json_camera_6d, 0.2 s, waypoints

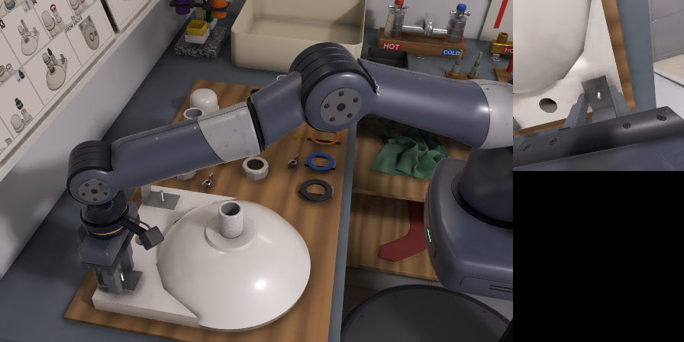R -223 171 834, -2 76 65, -20 64 -74, 39. Base. Camera 1494, 2 -76 -65
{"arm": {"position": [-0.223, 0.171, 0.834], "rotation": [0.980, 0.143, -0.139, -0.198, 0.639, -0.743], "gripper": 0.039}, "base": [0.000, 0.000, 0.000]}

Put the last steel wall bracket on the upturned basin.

{"arm": {"position": [-0.224, 0.176, 0.838], "rotation": [0.980, 0.144, -0.138, -0.199, 0.639, -0.743], "gripper": 0.034}, "base": [0.000, 0.000, 0.000]}
